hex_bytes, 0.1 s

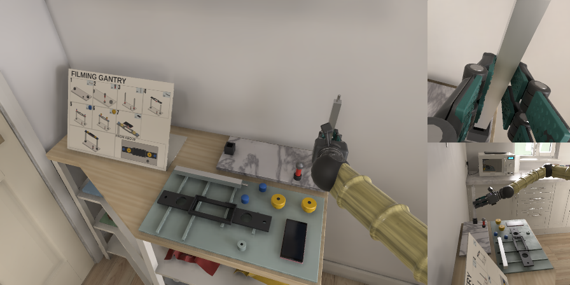R 312 597 685, 29 32 90, 95 1 -31, 19. Camera 765, -3 66 75, 100 5 0

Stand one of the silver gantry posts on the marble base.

7E3800808800800800FFF
